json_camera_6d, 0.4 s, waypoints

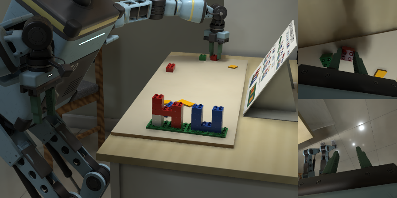R -259 39 1183, -1 93 37, -39 34 -86, 46. L 314 -205 2253, -1 93 36, 79 23 -57, 30. Base. Camera 1436, 0 -93 -36
{"right": {"position": [-0.259, 0.039, 1.183], "rotation": [0.921, 0.151, -0.360, -0.390, 0.336, -0.857], "gripper": 0.046}, "left": {"position": [0.314, -0.205, 2.253], "rotation": [0.613, -0.278, 0.740, 0.790, 0.228, -0.569], "gripper": 0.030}, "base": [0.000, 0.000, 0.000]}

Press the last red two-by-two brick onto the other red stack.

{"right": {"position": [-0.260, 0.039, 1.183], "rotation": [0.921, 0.151, -0.360, -0.391, 0.336, -0.857], "gripper": 0.046}, "left": {"position": [0.303, -0.230, 2.205], "rotation": [0.653, -0.261, 0.711, 0.757, 0.238, -0.609], "gripper": 0.000}, "base": [0.000, 0.000, 0.000]}
